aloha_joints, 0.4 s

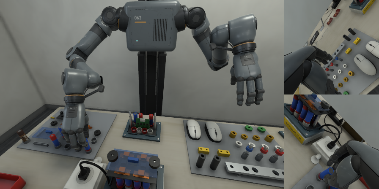R joints 22 48 -38 104 31 -58 36, 602 -211 814, 0 0 -100, 98 21 0, 21, tips 17 28 124, 25 66 125, 6 66 125, -13 40 67. L joints -3 38 2 139 25 -102 10, 438 346 946, -13 27 -96, -98 11 16, 96, tips 17 13 122, 29 -106 123, 6 -107 125, -18 -107 121. Torso joints 640. Base. Camera 885 37 1190, -85 -10 -52, -11 99 -2
[-0.050, 0.657, 0.030, 2.419, 0.438, -1.788, 0.179, 1.00, 0.017, 0.013, 0.122, 0.029, -0.106, 0.123, 0.006, -0.107, 0.125, -0.018, -0.107, 0.121, 0.388, 0.846, -0.668, 1.823, 0.538, -1.021, 0.632, 0.22, 0.017, 0.028, 0.124, 0.025, 0.066, 0.125, 0.006, 0.066, 0.125, -0.013, 0.040, 0.067, 0.640, 0.000, 0.000, 0.000]

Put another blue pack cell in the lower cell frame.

[-0.051, 0.657, 0.030, 2.420, 0.438, -1.787, 0.178, 1.00, 0.017, 0.013, 0.122, 0.029, -0.106, 0.123, 0.006, -0.107, 0.125, -0.018, -0.107, 0.121, 0.386, 0.844, -0.669, 1.819, 0.534, -1.016, 0.631, 0.12, 0.017, 0.033, 0.124, 0.024, 0.059, 0.125, 0.006, 0.060, 0.125, -0.013, 0.040, 0.067, 0.640, 0.000, 0.000, 0.000]
